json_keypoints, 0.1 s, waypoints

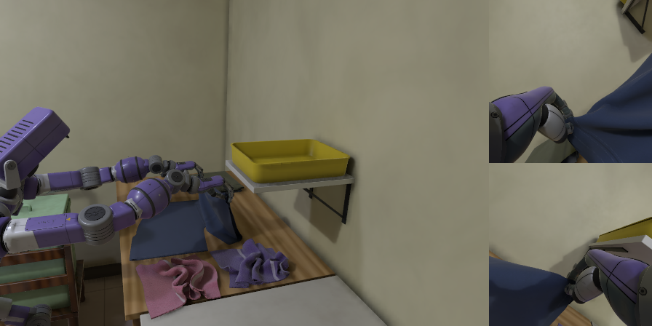R 869 -66 192, 61 1 -80, 80 3 61, 0, tips 17 47 121, 23 60 126, 4 55 125, -12 50 122. L 862 350 116, 60 2 -80, -80 -3 -61, 0, tips 12 -47 120, 20 -60 125, 2 -61 126, -13 -54 122. Base. Camera 477 -1260 731, 34 89 -30, 94 -35 4
{"right": {"points": [796.3, -67.6, 287.2, 861.0, -66.1, 185.6, 876.9, -65.6, 197.8], "thumb": [17.1, 47.4, 121.5], "index": [22.5, 59.6, 126.4], "middle": [4.2, 55.4, 124.6], "ring": [-12.3, 50.2, 121.9]}, "left": {"points": [789.5, 346.9, 211.5, 854.1, 349.3, 109.9, 870.1, 349.8, 122.0], "thumb": [11.9, -47.5, 119.8], "index": [20.1, -60.1, 125.3], "middle": [2.2, -60.6, 125.9], "ring": [-12.7, -54.3, 121.8]}, "base": [0.0, 0.0, 0.000]}

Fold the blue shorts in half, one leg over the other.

{"right": {"points": [795.7, -67.2, 287.2, 860.8, -66.1, 186.0, 876.7, -65.7, 198.1], "thumb": [21.7, 80.6, 100.1], "index": [19.0, 30.0, 111.7], "middle": [4.9, 43.6, 118.4], "ring": [-12.3, 51.5, 121.9]}, "left": {"points": [788.1, 348.5, 211.6, 853.0, 350.0, 110.2, 868.9, 350.3, 122.3], "thumb": [20.6, -77.4, 100.9], "index": [19.9, -35.4, 113.8], "middle": [4.8, -46.4, 118.7], "ring": [-12.4, -54.7, 121.3]}, "base": [-0.1, 0.0, 0.000]}
